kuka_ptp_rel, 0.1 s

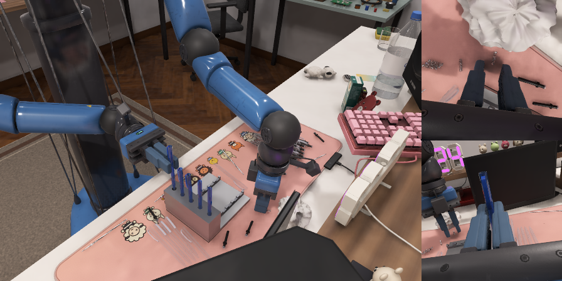R joints -53 -26 104 -97 -59 -77, 411 -89 900, 100 -8 0, -8 -100 0, 9. L joints -18 31 58 2 -90 -138, 576 44 779, -4 -3 -100, 41 -91 1, 22. Torso joints 674. Base. Camera 792 -404 1375, -50 58 -64, 76 65 1

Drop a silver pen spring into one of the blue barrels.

R: PTP_REL {A1 0.02, A2 0.40, A3 -1.87, A4 -0.88, A5 -0.20, A6 1.70}
R: GRIP(0.4)
L: PTP_REL {A1 -0.04, A2 0.09, A3 -0.79, A4 0.00, A5 0.70, A6 0.02}
